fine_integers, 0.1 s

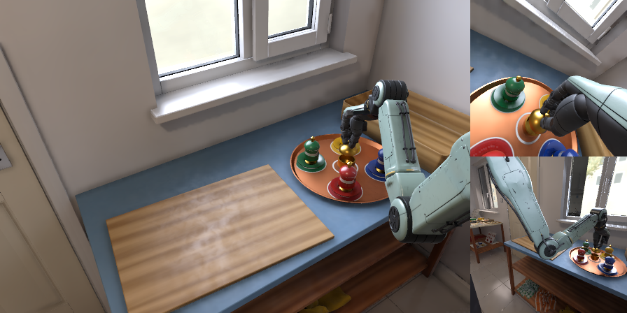R 585 -305 876, 0 1 -100, 90 -43 -1, 5, tips 19 42 149, 32 65 150, 8 66 150, -13 50 74. Base. Camera -27 502 1543, 69 -41 -60, -54 -84 -4
58485,-30547,87581,-26460,-16700,-68,455,1950,4210,14892,3151,6539,15018,820,6611,15000,-1331,4954,7384,0,0,0

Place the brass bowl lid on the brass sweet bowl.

58481,-30571,85708,-26592,-16703,26,0,2019,4602,14790,3015,6294,14944,797,6431,14915,-1330,4905,7415,4,0,3
